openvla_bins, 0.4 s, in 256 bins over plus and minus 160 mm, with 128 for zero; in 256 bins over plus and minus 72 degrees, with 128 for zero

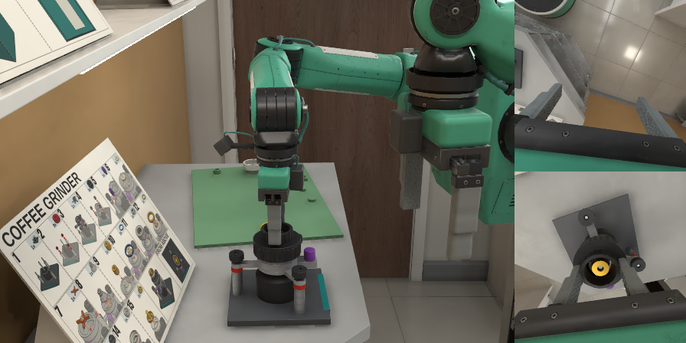R 33 98 1024, 2 94 34, 13 -34 93, 54. L 177 49 608, 3 94 34, 13 33 -93, 110. Camera 1457, -3 -94 -34

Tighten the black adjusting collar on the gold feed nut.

128 128 128 130 211 157 102 128 128 128 128 128 128 255
